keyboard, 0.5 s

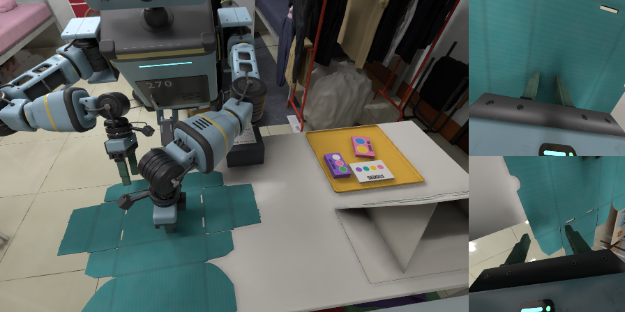R -324 544 448, 6 88 -46, 12 -47 -88, 70. L -186 570 307, -14 99 -2, -13 0 99, 29. Base. Camera 586, -2 72 69, 100 3 0

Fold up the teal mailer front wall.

R> d3 f24 s8 q1 L> a1 f2 w1
